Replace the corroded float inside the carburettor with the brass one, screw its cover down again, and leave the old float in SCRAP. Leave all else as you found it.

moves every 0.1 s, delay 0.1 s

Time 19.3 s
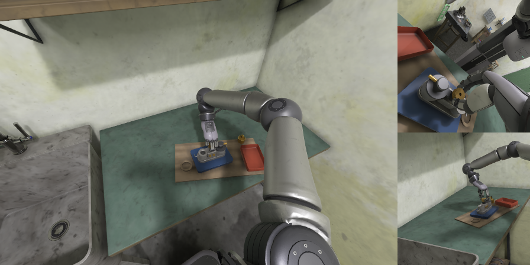C548 R514637353500600500533500406020t513522604i520555605m505555605r492536547e547567322 E470548

Rt503521493i498488496m500490496
R500499499500493500500t503523492i498487496
Rt502517495i499490497m500492497
Rt502518494
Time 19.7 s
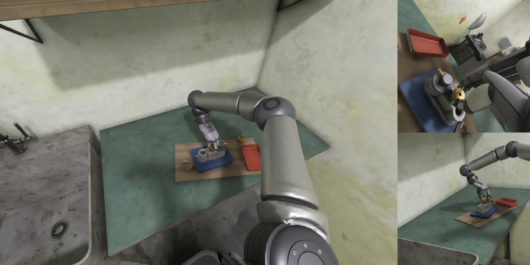C548 R514637353500600500553500415020t513522604i520555605m505555605r492536547e546567322 E470548

Rt502517495
Rt502512497i498493498m500494498
Rt500504499i499498499m500498499
R500499499500502500500t500499500i500501500m500501500
R499499499500507500500t500498500i500502500m500502500
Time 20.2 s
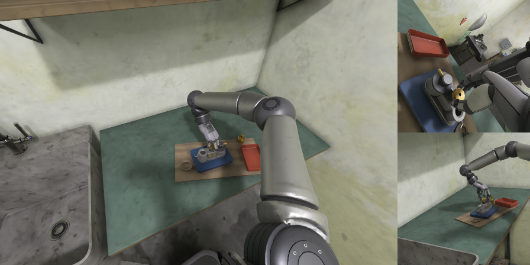C548 R514637353500600500553500415023t512521604i520556605m505556605r492536547e545567322 E470548

R499499499500514500500t500497500i500503500m500503500
R499498499501527500500t500496500i500505500m500504500
R500496499501542500500t500496500i500506500m500506500r500499504
R500495499501558500500m500504500
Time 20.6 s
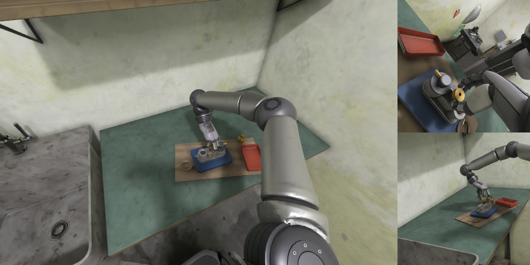C548 R514636353500600500533500405031t512517604i520561606m505560605r492536547e547567322 E470548

R500494499500571500500t500499500r500499504
R500495499500579501500r500499504
R500497499499583501500r500499504e558505476
R500498499499584501500r500499504
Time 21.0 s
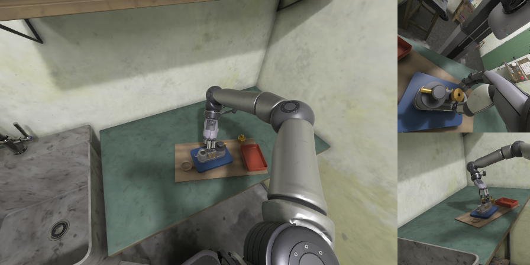C548 R514635353500600501458501409035t512516604i520563606m505562605r492534553e559568318 E470548

R500498499499584501500
R499498499499584501500
R499498498500583501500
R498498498500579502500
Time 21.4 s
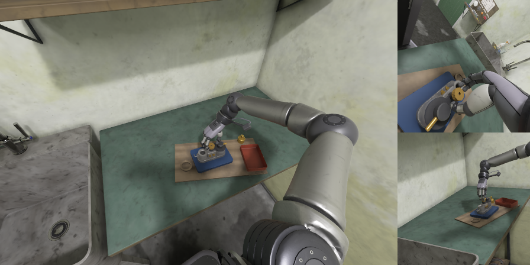C548 R514636353502600501404502474035t512516604i520563606m505562605r492534555e578570306 E470548

R497497498500573502500
R496497499500568503500
R496497499501565503500
R497498500501564502500
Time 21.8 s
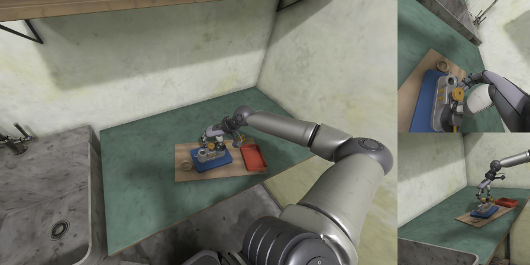C548 R514636353502600499411502545035t512516604i520563606m505563605r492534555e588577295 E470548

R498498500501565502500
R498498501502566501500
R498498502502570501500
R498497502502575501500e469475536
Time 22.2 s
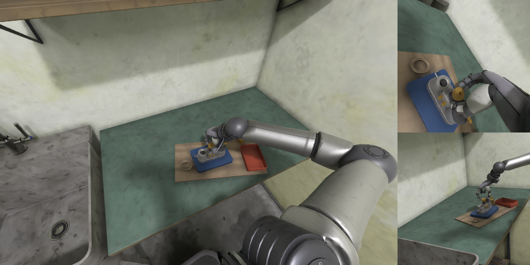C548 R514636352501600498459503591035t512516604i520563606m505563605r492534555e587576296 E470548

R498497502503580501500
R498497502503583500500
R498498501503585500500
R498498501502585499500e435482541
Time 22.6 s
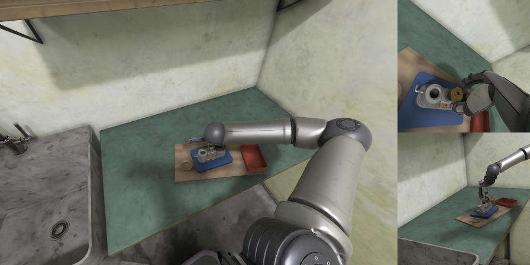C548 R514635353500600498540502592035t512516604i520563606m505563605r492534555e573567310 E470548

R499499499501585499500
R499500498501585499500
R498501497500579499500e450495519
R498502497500567499500e458492513
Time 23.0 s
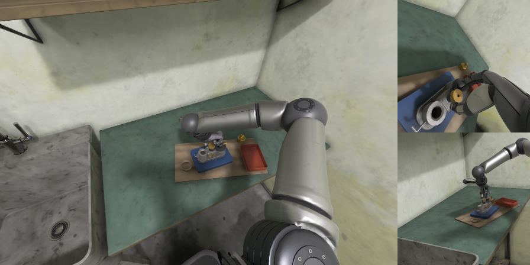C548 R514636353499600499596501528035t512516604i520563606m505563605r492534555e555564319 E470548

R498503498500550499500
R498502499501530499500e480493504
R499501499501515500500
hold
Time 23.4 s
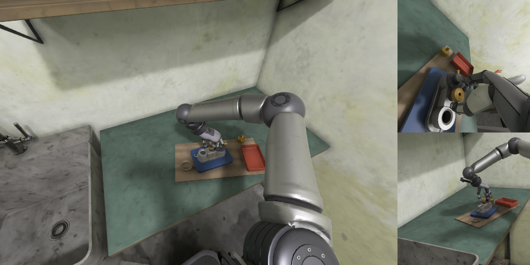C548 R514637353500600500599500485035t512516604i520563606m505563605r492534555e547562321 E470548

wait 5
R501499499
hold
hold
hold
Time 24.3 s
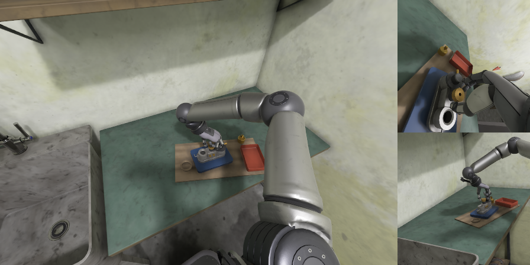C548 R514637353500600500599500484034t512516604i520563605m505563605r492534555e548562321 E470548

Rt500503500i500497500m500498500
Rt500510500i500495500m500490500e496495500
R500499499500499500500t500507500i500494500m500495500
R500499499500497500500t500499500i500494500m500495500
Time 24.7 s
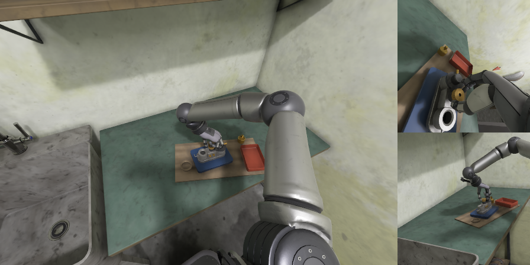C548 R514637353500600500599500484025t512520605i520558605m505556605r492534555e547561321 E470548

R500499499500492500500t501501500
R500499499500485500500t501508498i499498499m500497499r500500499
R500499499500472500500t501514497i499497499m500495498r500500497
R500499499500457500500t500512497i499498499m500497498
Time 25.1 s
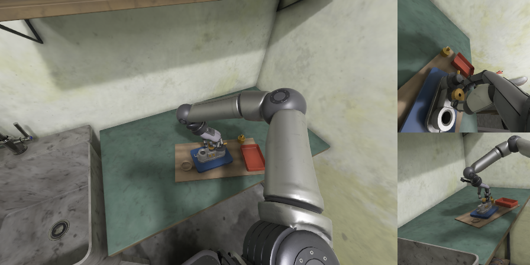C548 R514637353500600500600500497022t513521604i520556605m505555605r492534554e548560320 E470548

R501499499500441500500t500512497i499496499m500496498
R501499499500428500500t500512497r500500498
R501498499500421500500t500514497i500495499m500495499r500500498e552498478
R500498499501417500500t501516496r500500498
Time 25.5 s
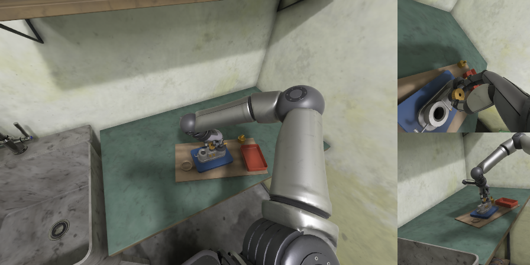C548 R514637353499600499581501559021t513521605i520555605m505554604r492534551e558556316 E470548

R500499498501415500500t501517495m500495498r500500498
R500499498501415500500r500500498e575539455
R500499498501419500500t499517495i499495498r500500498
R499499498502424500500r500501498
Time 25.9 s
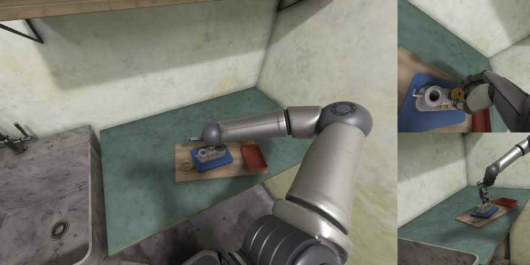C548 R514637353500600498508502600021t514522604i521556605m506555605r492534549e579564305 E470548

R499499498502428500500t498514496i498493498m499494498
R499499499502432501500i498492498
R500499499501434501500
R500499499501436501500t498512497i499491498m500491497r500501499
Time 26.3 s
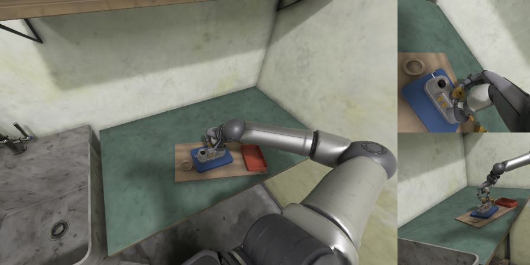C548 R514636353501600498439502579020t513524604i520558605m504556605r492535548e589578294 E470548

R500499499501438501500
R501499500501438501500
R501499500500437501500
R501499500500435501500
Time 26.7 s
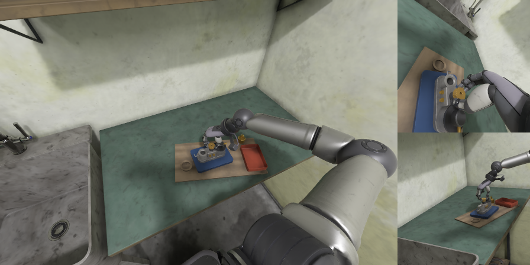C548 R514636353502600500404502526020t511525604i520558605m505557605r492536547e586572298 E470548

R500499500499431502500
R499499500499425502500
R499499499499420502500
R498499499499416502500t502510497
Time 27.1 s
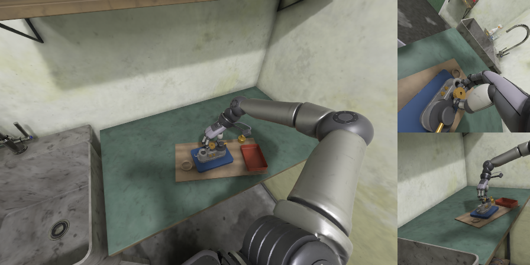C548 R515636353502600501411502454020t510525604i520558605m505558606r492536547e572564310 E470548

R498499498498415502500
R499499498498414501500
R499499498498414500500
R499499498499414499500
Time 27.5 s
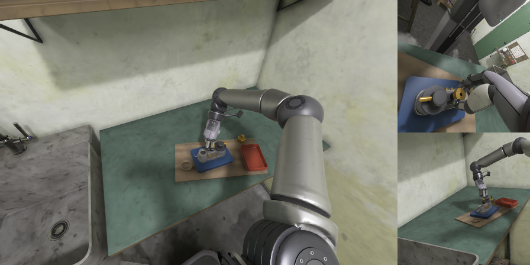C548 R514636353500600501480501402020t510523604i520556605m505556605r492536547e553563320 E470548

R500498498499422499500t503514496i499494498e464495508
R500498499499436499500
R500498499499454499500
hold
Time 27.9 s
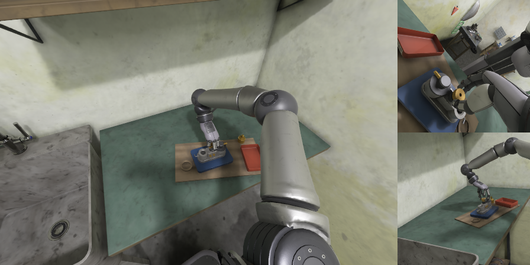C548 R514636353500600500550500414021t511522604i520555605m505555605r492536547e543562322 E470548

hold
hold
hold
hold
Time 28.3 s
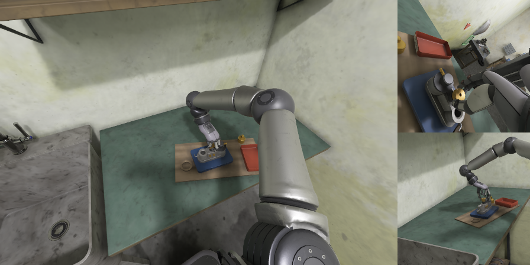C548 R514636353500600500560500420021t511522604i520555605m505555605r492536547e542561322 E470548

Rt502512497i499496499m500495498
R500499499500502500500t501504499i500499499m500498499
R500499499500506500500t500499500i500501500m500501500
R500498499500513500500t500498500i500502500m500502500
R500497499501526500500t500497500i500503500m500503500
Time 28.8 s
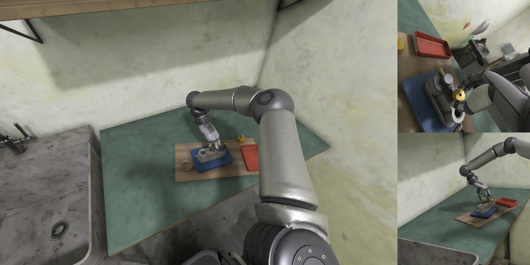C548 R514636353500600500556499417024t511519604i520556605m504556605r492536547e542561322 E470548

R500496499501540500500t500496500i500504500m500504500
R500495498501556501500t501496500i500504500m500505500r500499504
R500495499500567501500t501498500i500503501r500498505
R499495499500574501500i500502501m501503500r500498506e543505489
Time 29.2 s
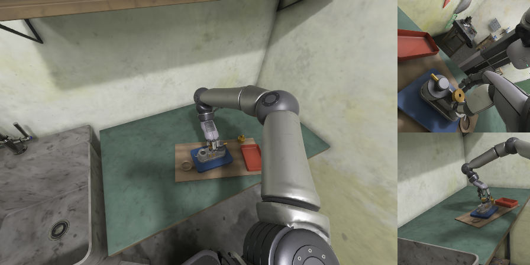C548 R514636353500600501511501401033t512516604i520561605m505561605r492535550e547562321 E470548

R499496499499578501500t501500500r500499505
R499497499499579500500i500501500
R500498499499580500500
R500499499499579500500r500500501
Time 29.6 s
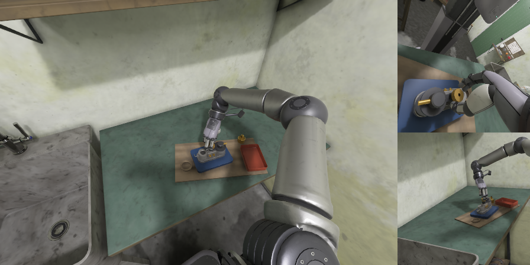C548 R514635353501600501435501424034t512516604i520562606m505563605r492534555e563563315 E470548

R500499498500579501500
R499499498500576501500e557518458
R498499498500572502500
R497499498500568502500
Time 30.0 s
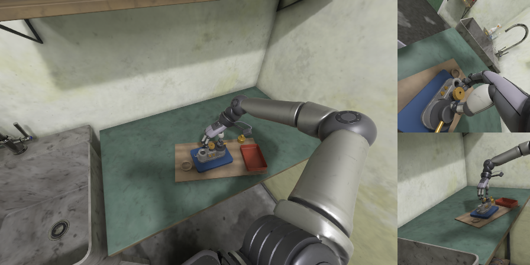C548 R515635353503600500400503493035t512516604i520563605m506564605r492534555e581566303 E470548

R496499499500564503500m500498500
R495498499501562502500
R496498500501563502500
R497497502502565501500m499498500
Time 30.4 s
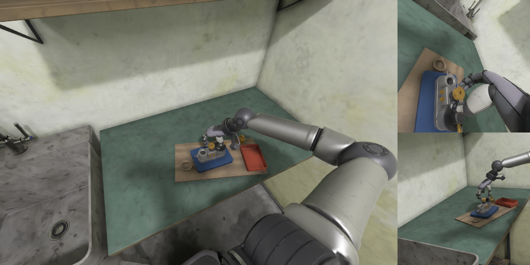C548 R514636352502600498417502555035t512516604i520563605m506563605r492534555e589579294 E470548

R498496503502566501500
R499497503502566501500
R499497502502566501500e469442533
R498498501502570501500m501501500
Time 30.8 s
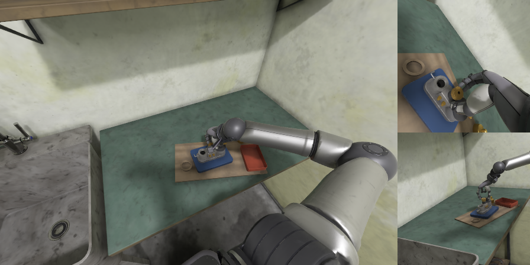C548 R514635353501600498470502595034t512516604i520563605m505562605r492534555e586571298 E470548

R497498501502574501500
R496499501502577500500
R497499500502579500500e429472540
R497499499502579500500
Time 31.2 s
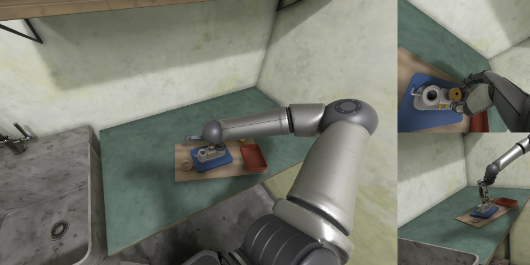C548 R514635353500600498546501589035t512516604i520563605m506563605r492534555e567556311 E470548

R497499498502580500500
R498500498501579499500e448505522
R498501498500577499500
R498503498500566499500
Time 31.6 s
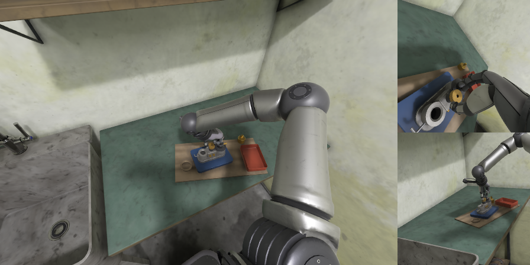C548 R514635353500600500596500527035t512516604i520563605m506563605r492534555e551555318 E470548

R498504498500551500500
R498503498500532500500
R499501498500517500500
hold
